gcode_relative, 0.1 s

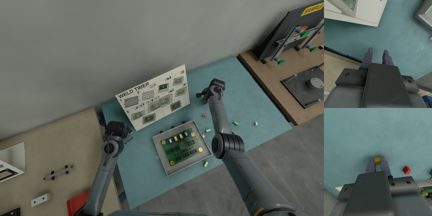R 605 -291 874, 0 0 -100, -90 -44 0, 19. L 330 209 937, 0 0 -100, -73 -68 0, 32. Base. Camera 216 2 1714, 36 1 -93, 3 -100 0

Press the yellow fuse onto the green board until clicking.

T1 G91 G1 X-6.7 Y4.4 Z12.8 A0.0 B0.0 C0.0 S8.9
